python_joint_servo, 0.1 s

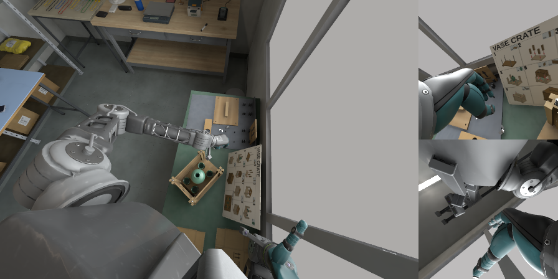R joints -37 16 -17 137 4 75 -5, 255 -161 707, 67 21 72, -68 -23 70, 96, tips 15 -12 123, 21 106 124, 4 106 125, -13 107 122. L joints 20 52 -64 110 10 -43 52, 433 171 232, 4 -2 -100, -93 36 -5, 17, tips 15 -31 124, 24 -62 125, 6 -63 125, -10 -40 66. Torso joints 675. Base. Head 45 69. Camera 200 39 1013, 26 26 -93, 71 -71 0
right.servo_j([-0.642, 0.274, -0.291, 2.392, 0.063, 1.314, -0.089])
right.gripper.move(0.096)
right.move_thumb(0.015, -0.012, 0.123)
right.move_index(0.021, 0.106, 0.124)
right.move_middle(0.004, 0.106, 0.125)
right.move_ring(-0.013, 0.107, 0.122)
left.servo_j([0.345, 0.909, -1.114, 1.920, 0.169, -0.752, 0.909])
left.gripper.move(0.017)
left.move_thumb(0.015, -0.031, 0.124)
left.move_index(0.024, -0.062, 0.125)
left.move_middle(0.006, -0.063, 0.125)
left.move_ring(-0.010, -0.040, 0.066)
torso.move(0.675)
base.move(0.000, 0.000, 0.000)
head.move(0.784, 1.200)

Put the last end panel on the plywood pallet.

right.servo_j([-0.643, 0.272, -0.293, 2.391, 0.063, 1.316, -0.090])
left.servo_j([0.343, 0.911, -1.114, 1.921, 0.169, -0.751, 0.910])
left.move_ring(-0.010, -0.041, 0.065)
base.move(0.050, 0.038, -0.084)
head.move(0.782, 1.200)
